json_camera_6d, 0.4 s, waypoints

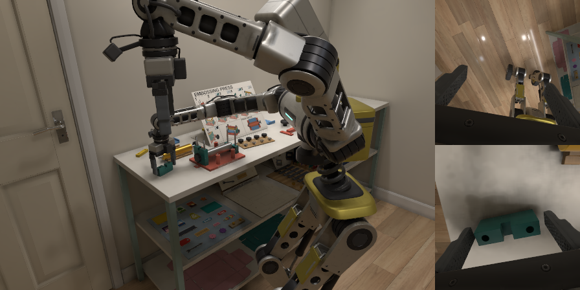R -231 96 1359, 4 92 38, 60 -33 73, 100. L -100 -53 617, 5 92 38, -8 -38 92, 110. Base. Camera 622, -5 -92 -38
{"right": {"position": [-0.231, 0.096, 1.359], "rotation": [-0.802, -0.195, 0.565, 0.596, -0.330, 0.732], "gripper": 0.100}, "left": {"position": [-0.100, -0.053, 0.617], "rotation": [-0.996, 0.073, -0.058, -0.081, -0.375, 0.923], "gripper": 0.110}, "base": [0.000, 0.000, 0.000]}

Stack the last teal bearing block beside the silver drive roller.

{"right": {"position": [-0.232, 0.095, 1.360], "rotation": [-0.802, -0.194, 0.564, 0.595, -0.334, 0.731], "gripper": 0.067}, "left": {"position": [-0.099, -0.053, 0.616], "rotation": [-0.996, 0.073, -0.058, -0.081, -0.375, 0.923], "gripper": 0.110}, "base": [0.000, 0.000, 0.000]}
